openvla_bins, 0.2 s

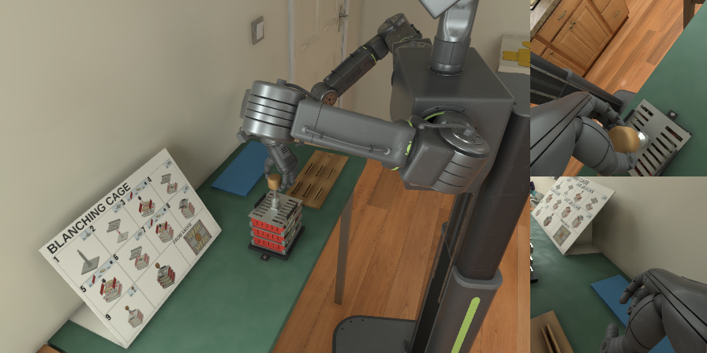R 82 -98 1347, -7 96 28, -100 -5 -7, 18, tips 14 18 90, 14 61 92, 5 37 62, -9 34 55, -18 33 50. L 26 13 1062, -21 65 73, -74 -59 31, 33, tips 12 -16 104, 17 -62 106, 3 -61 105, -10 -55 102, -24 -57 92. Base. Camera 855, -5 -80 -59

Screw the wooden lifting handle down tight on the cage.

128 128 128 128 128 128 56 128 128 128 128 128 128 128 128 128 128 128 128 128 128 128 128 128 128 128 128 128 120 129 136 129 128 123 128 127 123 129 128 125 128 128 126 128 128 128 128
